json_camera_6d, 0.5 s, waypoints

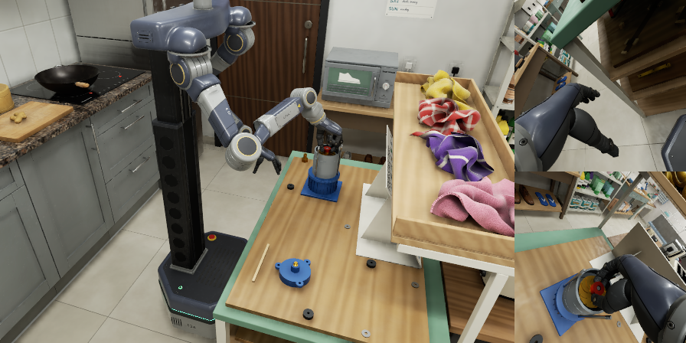R 256 -86 1382, -1 85 53, 97 -11 20, 20, tips 14 29 124, 24 63 125, 6 64 125, -9 40 59, -21 39 53. L 46 1 1856, -2 85 53, -100 -2 0, 96, tips 15 12 123, 21 -106 124, 4 -106 125, -13 -107 122, -28 -104 102. Base. Camera 1655, 2 -85 -53
{"right": {"position": [0.256, -0.086, 1.382], "rotation": [-0.223, -0.523, 0.823, 0.975, -0.108, 0.196], "gripper": 0.020, "thumb": [0.014, 0.029, 0.124], "index": [0.024, 0.063, 0.125], "middle": [0.006, 0.064, 0.125], "ring": [-0.009, 0.040, 0.059], "little": [-0.021, 0.039, 0.053]}, "left": {"position": [0.046, 0.001, 1.856], "rotation": [-0.014, 0.530, -0.848, -1.000, -0.023, 0.002], "gripper": 0.096, "thumb": [0.015, 0.012, 0.123], "index": [0.021, -0.106, 0.124], "middle": [0.004, -0.106, 0.125], "ring": [-0.013, -0.107, 0.122], "little": [-0.028, -0.104, 0.102]}, "base": [0.000, 0.000, 0.000]}

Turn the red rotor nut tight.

{"right": {"position": [0.257, -0.086, 1.381], "rotation": [-0.740, -0.363, 0.567, 0.673, -0.379, 0.636], "gripper": 0.028, "thumb": [0.014, 0.025, 0.125], "index": [0.024, 0.067, 0.125], "middle": [0.007, 0.068, 0.125], "ring": [-0.009, 0.040, 0.061], "little": [-0.021, 0.039, 0.054]}, "left": {"position": [0.046, 0.001, 1.857], "rotation": [-0.014, 0.529, -0.848, -1.000, -0.022, 0.002], "gripper": 0.096, "thumb": [0.015, 0.012, 0.123], "index": [0.021, -0.106, 0.124], "middle": [0.004, -0.106, 0.125], "ring": [-0.013, -0.107, 0.122], "little": [-0.028, -0.104, 0.102]}, "base": [0.000, 0.000, 0.000]}
